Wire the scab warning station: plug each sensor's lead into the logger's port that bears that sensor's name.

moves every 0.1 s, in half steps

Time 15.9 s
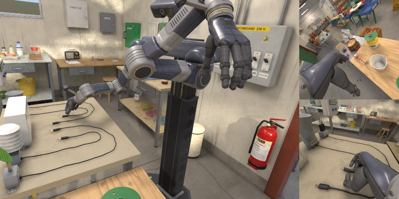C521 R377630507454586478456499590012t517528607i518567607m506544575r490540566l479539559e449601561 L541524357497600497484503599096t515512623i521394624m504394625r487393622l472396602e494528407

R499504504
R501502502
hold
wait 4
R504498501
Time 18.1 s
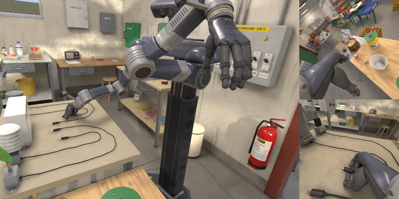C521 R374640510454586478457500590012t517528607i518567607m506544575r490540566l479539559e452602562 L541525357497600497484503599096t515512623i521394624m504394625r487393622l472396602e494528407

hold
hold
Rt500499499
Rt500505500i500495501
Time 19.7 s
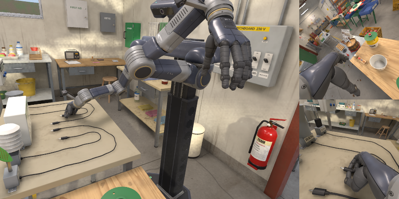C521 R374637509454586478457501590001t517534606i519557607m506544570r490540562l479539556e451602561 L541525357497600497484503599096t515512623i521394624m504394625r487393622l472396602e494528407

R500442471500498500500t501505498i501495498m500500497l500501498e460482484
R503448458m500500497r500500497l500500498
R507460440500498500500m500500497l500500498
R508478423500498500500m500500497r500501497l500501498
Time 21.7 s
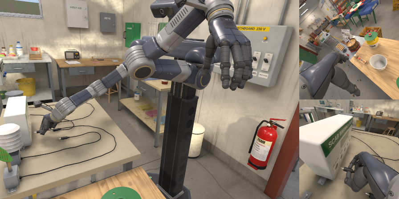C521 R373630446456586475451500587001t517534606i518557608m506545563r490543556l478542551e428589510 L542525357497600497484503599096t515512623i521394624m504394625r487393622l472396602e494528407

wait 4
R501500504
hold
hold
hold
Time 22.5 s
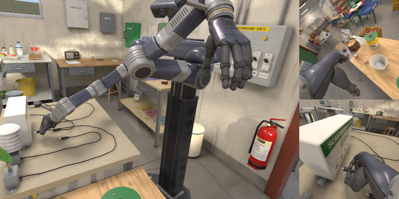C521 R373630446456586475451500587001t517534606i518557608m506545563r490543556l478542551e428589510 L541525357497600497484503599096t515512623i521394624m504394625r487393622l472396602e494528407

R496498499
R491496496
R491496496
R493498496
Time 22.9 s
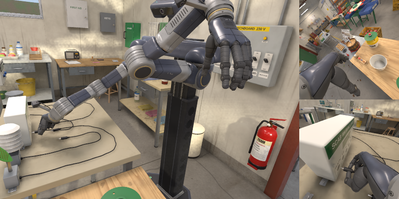C521 R371629445456586475451500587001t517534606i518557608m506545563r490543556l478542551e428588509 L541525357497600497484503599096t515512623i521394624m504394625r487393622l472396602e494528407

R490498494
R490498494
R493498498
hold
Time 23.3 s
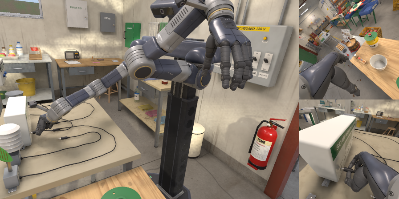C521 R369630444456586475451500587001t517534606i518557608m506545563r490543556l478542551e427587507 L542525357497600497484503599096t515512623i521394624m504394625r487393622l472396602e494528407

Rt502506497i502493496
Rt502507496i502492495
Rt502511494i502489493
R495498497t503517490i503483489m500500501r499500501l501499501
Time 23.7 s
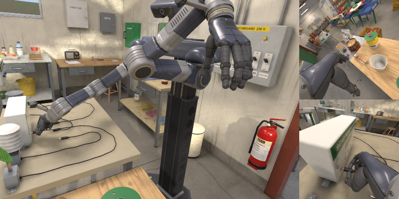C521 R369629444456586475451500587001t517534606i519557607m506545563r490543556l478542551e427587507 L542525357497600497484503599096t515512623i521394624m504394625r487393622l472396602e494528407

R490498492t504523485i505479484
R487498491t505523485i505478484
R489498489t505524485m500500499r500500499l500500499
R486496487498498501500
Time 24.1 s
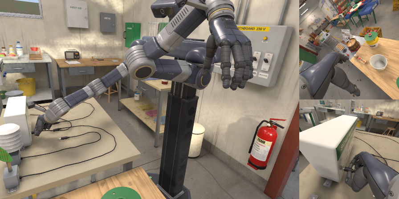C521 R368630443456586476451500587001t516535605i518557608m506545563r490543557l478541552e428586505 L542524358497600497484503599096t515512623i521394624m504394625r487393622l472396602e494528408

R483496484
R481496484
R486498485
hold
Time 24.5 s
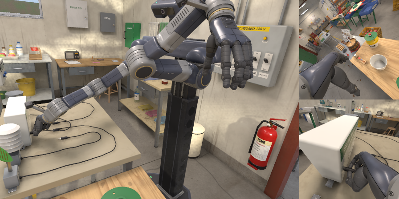C521 R367629442456586475452500587000t515536605i518558608m506545563r490543556l478541551e428585503 L542524358497600497484503599096t515512623i521394624m504394625r487393622l472396602e494528408

R487498489
R491498496
R496498501
R501498504e494496508
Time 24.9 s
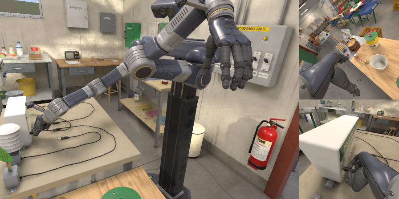C521 R367629442456586475451501587000t515536605i518557608m506545563r490543556l478541551e428586504 L542525357497600497484503599096t515512623i521394624m504394625r487393622l472396602e494528408

R503498505
hold
R501498504
hold
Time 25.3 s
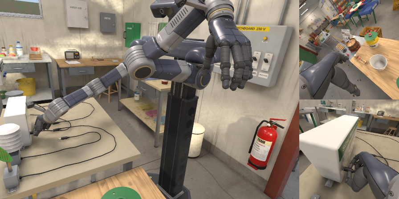C521 R367630442456586474451501587000t516535606i519557608m506545563r490543556l478541551e427585505 L542525357497600497484503599096t515512623i521394624m504394625r487393622l472396602e494528407

hold
Rt503518489i504482488
Rt501507497i501493497
Rt500499500i500501500
Rt500498500i500502500
Rt500497500i500503500
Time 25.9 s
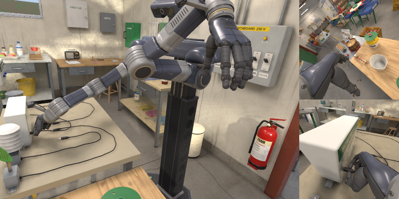C521 R367629442456586474451500587003t516534606i518558608m506545563r490543556l478541551e427585506 L542525357497600497484503599096t515512623i521394624m504394625r487393622l472396602e494528407

Rt500496500i500504500
Rt501492500i499508499m500499505r500500503l500500503
Rt501492500m500498507r500499504l500499503
R502498501500500500500t501497500i499504500m500499509r500498507l501498506
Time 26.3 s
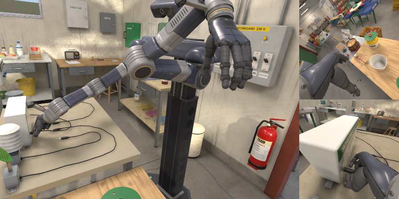C521 R367629442456586474451500587011t516527606i518564608m506544565r490542557l478541552e427585506 L541525357497600497484503599096t515512623i521394624m504394625r487393622l472396602e494528407

Rt501501500m500500506r500499504l501499503
R504496501m500501504r500500504
R508478506m500501502r500500502l500500502
R510462516t500501500m500500502r500500502
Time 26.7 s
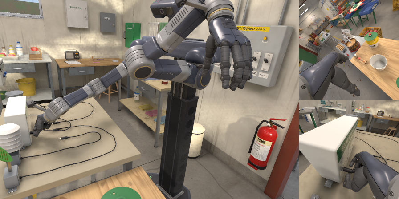C521 R367629442456586475451500587013t517526606i517567608m506543573r490541563l478540556e427585506 L541525357497600497484503599096t515512623i521394624m504394625r487393622l472396602e494528407

R510468539500498500500r500500502
R511484565500496500500l500500502
R511496588500492500500r500499501
R511502603500492500500r500499501l501500501e512532607
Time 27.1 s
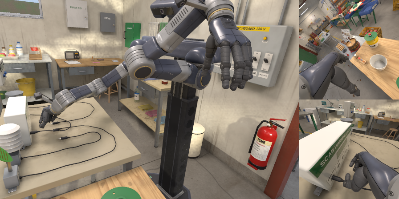C521 R370623455457586473448500585012t517527606i517567608m506543574r490541565l478539559e426590520 L542525357497600497484503599096t515512623i521394624m504394625r487393622l472396602e494528407

R511506609500492500500e521528610
R512510607500492500500e534528605
R512524592500492500500e542528588
R509536574500494500500
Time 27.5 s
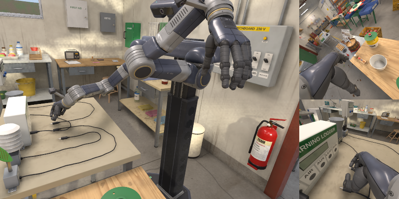C521 R372626477458586470442501582012t517527606i517567608m506543574r490540566l479540559e433596543 L541524358497600497484503599096t515512623i521394624m504394625r487393622l472396602e494528407

R507534550
R506526529
R505518517
R503510512
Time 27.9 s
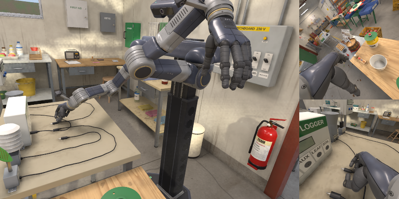C521 R373633485459586469441501581012t517527606i517567608m506543574r490540566l479540559e440600550 L541525357497600497484503599096t515512623i521394624m504394625r487393622l472396602e494528407

hold
R503502503500498500500
R501500502
hold
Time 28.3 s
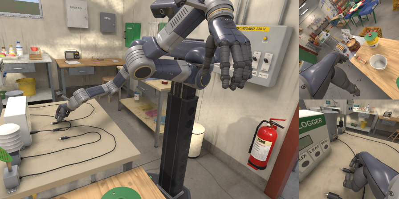C521 R373634486459586469441500580012t517527606i517567608m506543574r490540566l479540559e441600551 L541525357497600497484503599096t515512623i521394624m504394625r487393622l472396602e494528407

hold
hold
R495514505
R488528507502502499500
R489528507
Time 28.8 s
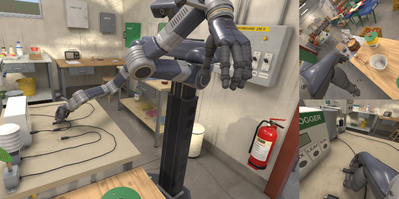C521 R371637487459586470441500581012t517527606i517567608m506543574r490540566l479540559e441601550 L541525357497600497484503599096t515512623i521394624m504394625r487393622l472396602e494528407

R495520503e498500501
R501514502e499498502
R501508502
R502506501
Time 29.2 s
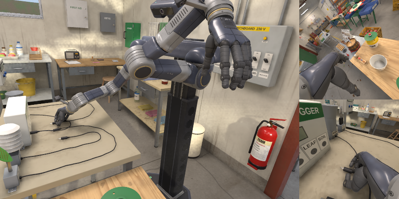C521 R370640487459586470441500581012t517527606i517567608m506543574r490540566l479540559e441601550 L541524357497600497484503599096t515512623i521394624m504394625r487393622l472396602e494528407

hold
hold
R502504501498500501500t500504500i500496500
Rt500505500i501495500
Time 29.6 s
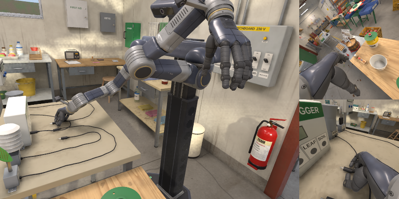C521 R370640487459586471441500581011t517528606i517566608m506543574r490540566l479540559e441601550 L542525357497600497484503599096t515512623i521394624m504394625r487393622l472396602e494528407

Ri501495500
Ri501495500
Ri500495500
Rt500501500i500495500
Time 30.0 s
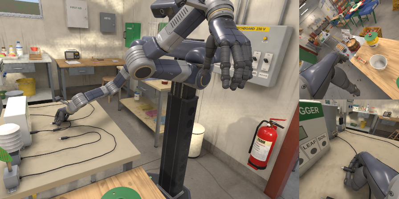C521 R371640487459586470441500581004t518532606i518560608m506543574r490540566l479540559e441601550 L542525357497600497484503599096t515512623i521394624m504394625r487393622l472396602e494528407

Rt500503500i500495500
Rt500502499i500497498
Rt501507496i502492495m500500497r500501498l500500498
Rt501512494i502488493r500500497
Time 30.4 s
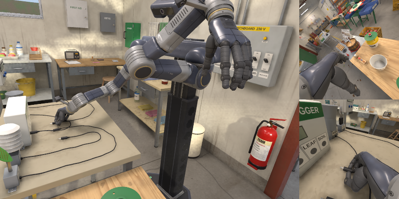C521 R370640487459586471441500581001t518534606i519557607m506543573r490540565l479540558e441601550 L542525357497600497484503599096t515512623i521394624m504394625r487393622l472396602e494528407

R500498500t501513494i502488493m500500497l501500497
R498478499m500500497r500500497
R491456498498502501500m500500497r500500497l501501498
R476442502500506500500t502511495i498490495m500500497r500500497l500500498
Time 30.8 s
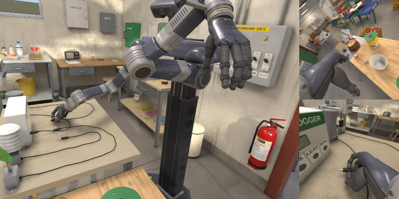C521 R369634487459586471442500582000t515534606i524555607m506543569r490540561l479540555e440600550 L541525357497600497484503599096t515512623i521394624m504394625r487393622l472396602e494528407

R462440506500510500500t502507496i496494497m500500497r500500497l500500498e459468486
R447450510500512500500t503506497i498495498m500500497l500500498e454462481
R436464509500514500500t502506497i501494497m500500497r500501497l500501498
R442490501500510500500m500500497l500501498
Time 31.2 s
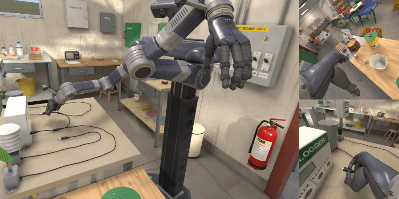C521 R356625489456586475450500587001t517534607i519557608m506543565r490540558l478541553e431593546 L541524357497600497484503599096t515512623i521394624m504394625r487393622l472396602e494528407

R457514493500504500500m500501498l500501498
R470522487m500501498r500501499
R480518487t501508496i501492496m500501499l500501499
R487508491t501507497i501493497m500501499r500501499
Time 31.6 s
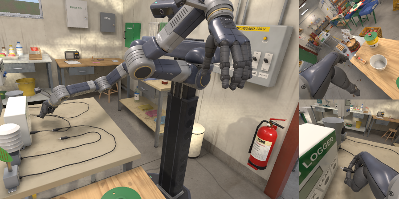C521 R350630486457587475451500587001t517534607i518557608m506544563r490541557l478542551e428591541 L541525357497600497484503599096t515512623i521394624m504394625r487393622l472396602e494528407

R493502496t501506497r500501499
R498498499
R500498500r499501499
hold
hold
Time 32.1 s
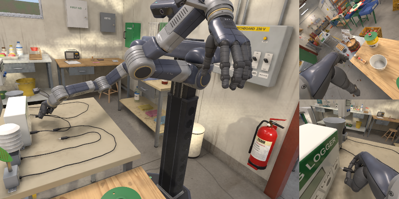C521 R348630485456587475451500587002t517534607i518557608m506545563r490542556l478542551e428591540 L541524357497600497484503599096t515512623i521394624m504394625r487393622l472396602e494528407

hold
hold
R502498499
hold
R502498499
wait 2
R497498497501502498500
R494496491503504495500
R492496492
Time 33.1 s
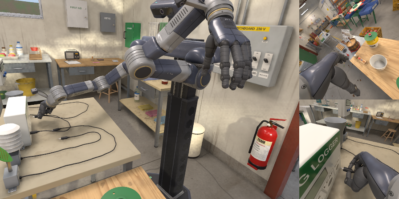C521 R348630484458588477452500588002t517534607i518557608m506545563r489543556l478542551e426589537 L541524358497600497484503599096t515512623i521394624m504394625r487393622l472396602e494528407

R493496496
R492498494
R492498494
R495498495
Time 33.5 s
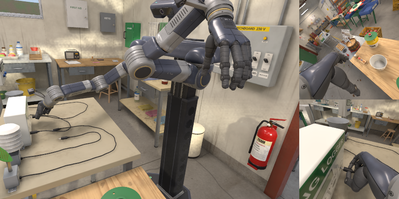C521 R345630483458588477452500588002t517534607i518557608m506545563r489543556l478542551e425588535 L541525357497600497484503599096t515512623i521394624m504394625r487393622l472396602e494528407

Ri502492496
Rt501507497i502491495
Rt501509496i502490494
Rt502512494i502487492
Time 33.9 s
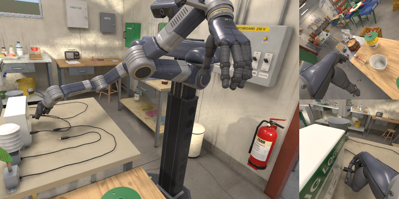C521 R345630483458588477452500588001t516534606i519556608m506545563r489543556l478542551e425588535 L541524358497600497484503599096t515512623i521394624m504394625r487393622l472396602e494528408

R497498495t503519489i504482487m500500501r500500501
R492496492t504524485i505478483e491486488
R488496487r500501500
R488496485t505524484i506477482
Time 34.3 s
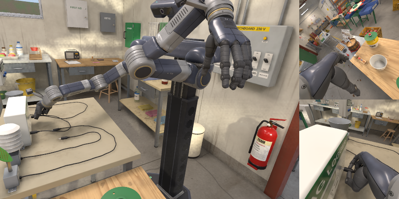C521 R344630482458588477453500588001t515535606i519556608m506545563r490542556l478542551e424586533 L541524358497600497484503599096t515512623i521394624m504394625r487393622l472396602e494528408

R487496483t506523485m500500499
R485496481
R484494479
R487496481
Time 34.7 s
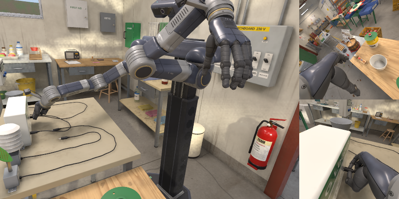C521 R343630481458588478453500588000t515535605i518557608m506545563r490543556l478542551e423585531 L542524358497600497484503599096t515512623i521394624m504394625r487393622l472396602e494528408

hold
R488496485
R494496491
R499496496
